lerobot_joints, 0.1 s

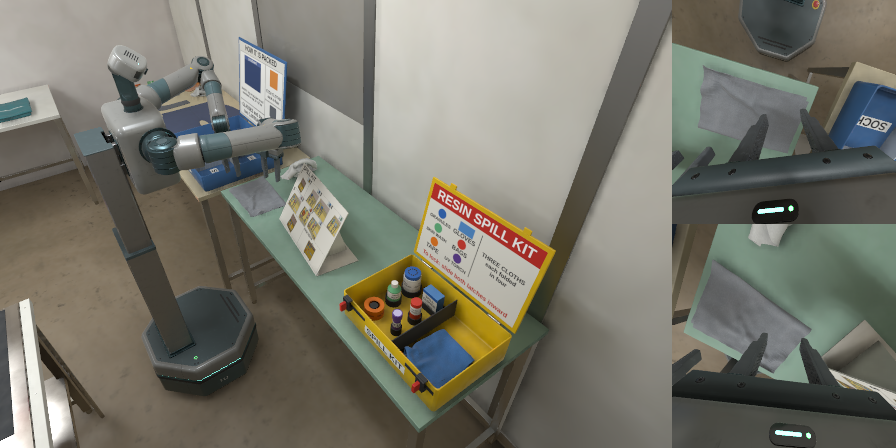R joints 91 18 -109 102 -90 73 59, 543 -35 995, -6 -1 -100, 40 -92 -1, 60. L joints 98 28 -123 135 -108 66 -47, 413 126 995, 4 1 -100, -40 92 -1, 60. Torso joints 854. Base. Camera -166 -1659 2094, 43 65 -63, 82 -57 -4
{"right_j1.pos": 90.7, "right_j2.pos": 18.4, "right_j3.pos": -108.9, "right_j4.pos": 101.9, "right_j5.pos": -90.3, "right_j6.pos": 72.7, "right_j7.pos": 59.4, "right_grip.pos": 47, "left_j1.pos": 98.3, "left_j2.pos": 28.0, "left_j3.pos": -122.8, "left_j4.pos": 134.6, "left_j5.pos": -108.5, "left_j6.pos": 66.1, "left_j7.pos": -47.3, "left_grip.pos": 47, "t1.pos": 854.1, "forward.pos": 0.0, "left.pos": 0.0, "turn_left.pos": 0.0}

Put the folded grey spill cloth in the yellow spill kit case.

{"right_j1.pos": 90.3, "right_j2.pos": 16.0, "right_j3.pos": -108.1, "right_j4.pos": 97.0, "right_j5.pos": -88.0, "right_j6.pos": 73.6, "right_j7.pos": 68.0, "right_grip.pos": 47, "left_j1.pos": 99.7, "left_j2.pos": 24.8, "left_j3.pos": -123.7, "left_j4.pos": 134.0, "left_j5.pos": -108.4, "left_j6.pos": 64.9, "left_j7.pos": -56.8, "left_grip.pos": 47, "t1.pos": 853.7, "forward.pos": 0.0, "left.pos": 0.0, "turn_left.pos": 0.0}
